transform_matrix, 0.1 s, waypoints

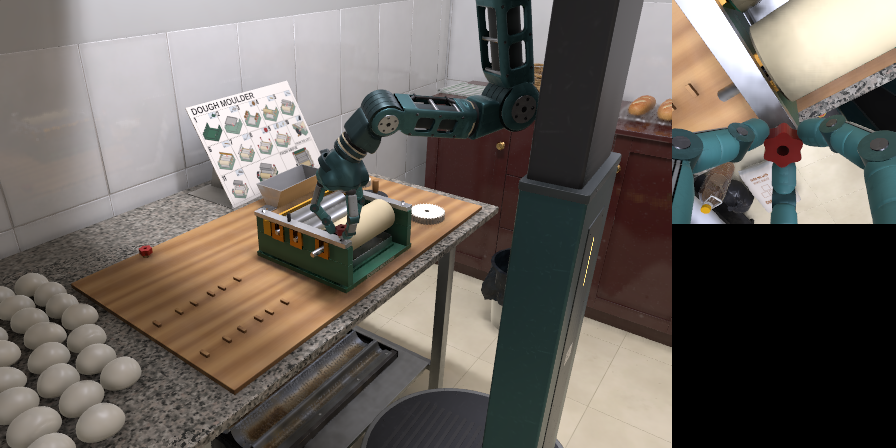R 245 175 155, 0 0 -100, -89 -45 0, 24, tips 0 -21 152, 17 10 152, -18 10 152. Base. Camera -318 969 644, 53 -72 -44, -81 -58 -1
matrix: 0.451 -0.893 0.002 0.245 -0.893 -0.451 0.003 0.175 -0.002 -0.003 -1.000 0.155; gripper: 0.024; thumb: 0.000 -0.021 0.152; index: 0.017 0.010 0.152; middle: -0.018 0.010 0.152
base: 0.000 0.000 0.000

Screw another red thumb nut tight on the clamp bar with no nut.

matrix: 0.450 -0.893 0.001 0.245 -0.893 -0.450 -0.001 0.175 0.001 0.000 -1.000 0.150; gripper: 0.010; thumb: 0.000 -0.007 0.146; index: 0.005 -0.002 0.145; middle: -0.005 -0.001 0.145
